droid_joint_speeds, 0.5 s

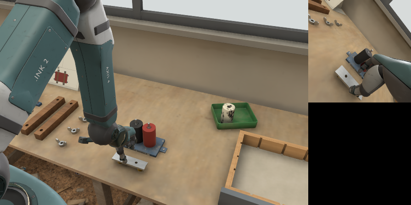R joints -1 51 133 -42 -7, 477 17 63, 2 -7 -100, 99 12 1, 30, tips 15 15 125, 15 78 126, 6 43 74. Torso joints 778. Camera -24 -341 737, 71 36 -61, 44 -90 -2

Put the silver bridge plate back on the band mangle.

[0.01, 0.04, -0.03, 0.02, 0.06, 0.70, 0.000, 0.006, 0.000, 0.000, -0.007, 0.000, 0.000, 0.000, 0.000, 0.000]
